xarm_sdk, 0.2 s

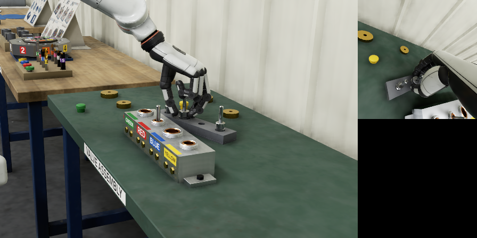R 564 -375 898, 2 -2 -100, 66 -75 3, 26, tips 22 41 177, 34 89 178, 9 87 179, -14 57 93, -30 55 84. Base. Camera -371 -1202 1275, 71 64 -31, 68 -73 3
arm.set_servo_cartesian([563.7, -374.7, 897.7, 178.3, 0.1, 41.5])
arm.set_gripper_position(160)
arm.move_thumb(21.8, 40.9, 176.7)
arm.move_index(33.9, 88.6, 178.3)
arm.move_middle(9.2, 87.1, 178.6)
arm.move_ring(-13.9, 57.4, 93.5)
arm.move_little(-30.2, 55.2, 84.4)
base.move(0.0, 0.0, 0.0)

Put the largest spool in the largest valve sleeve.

arm.set_servo_cartesian([563.6, -374.8, 898.2, 178.2, 0.1, 41.4])
arm.set_gripper_position(112)
arm.move_thumb(20.8, 45.9, 176.7)
arm.move_index(33.9, 82.6, 178.2)
arm.move_middle(9.2, 87.1, 177.6)
arm.move_ring(-14.0, 57.1, 93.3)
arm.move_little(-29.8, 55.1, 84.2)
